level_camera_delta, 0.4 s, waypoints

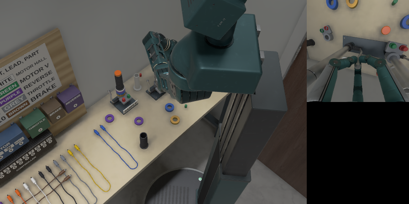R 89 1196 1080, 18 97 14, -92 21 -34, 3, tips 0 -10 152, 10 6 151, -7 4 151. Base. Camera 1338, -1 82 57, 100 1 0

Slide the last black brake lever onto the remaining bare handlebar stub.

R500508500500500500497t500508496i490493493m510494494 B500500500
